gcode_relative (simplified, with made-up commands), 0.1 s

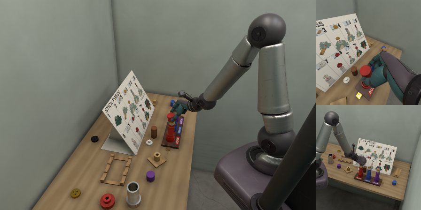R 500 123 178, 21 48 -85, 91 -41 0, 21, tips 15 21 124, 15 68 126, 6 45 62, -10 43 56, -22 42 51. Base. Camera -173 602 834, 70 -41 -58, -48 -88 4

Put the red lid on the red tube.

G91 G1 X-0.3 Y-1.3 Z-0.5 A0.0 B0.0 C0.0 S5.8
